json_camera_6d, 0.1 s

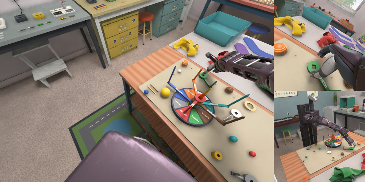R 415 -120 611, -16 34 93, 78 -54 33, 56, tips 13 5 104, 20 74 106, 5 74 105, -9 34 56, -18 33 50. Base. Camera 514, 0 -53 -85
{"arm": {"position": [0.415, -0.120, 0.611], "rotation": [-0.608, -0.774, 0.176, 0.777, -0.535, 0.332], "gripper": 0.056, "thumb": [0.013, 0.005, 0.104], "index": [0.020, 0.074, 0.106], "middle": [0.005, 0.074, 0.105], "ring": [-0.009, 0.034, 0.056], "little": [-0.018, 0.033, 0.050]}, "base": [0.000, 0.000, 0.000]}

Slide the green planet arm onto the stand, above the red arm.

{"arm": {"position": [0.416, -0.109, 0.626], "rotation": [-0.615, -0.767, 0.184, 0.773, -0.539, 0.335], "gripper": 0.056, "thumb": [0.013, 0.005, 0.105], "index": [0.020, 0.073, 0.106], "middle": [0.005, 0.074, 0.105], "ring": [-0.009, 0.034, 0.055], "little": [-0.018, 0.033, 0.050]}, "base": [0.000, 0.000, 0.000]}
